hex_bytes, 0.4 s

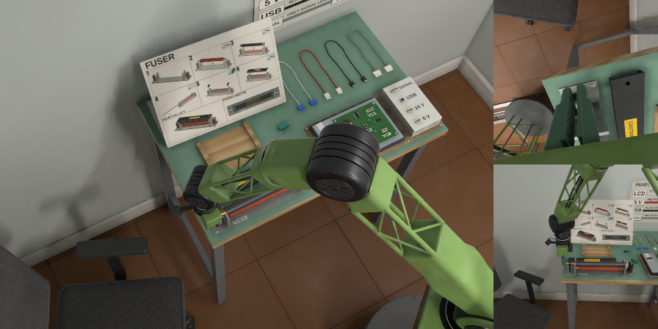R -81 1639 645, -1 100 0, -47 0 88, 6. Camera 1680, 2 89 45, 100 -2 0

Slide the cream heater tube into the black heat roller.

7B87FC800800800800FFF
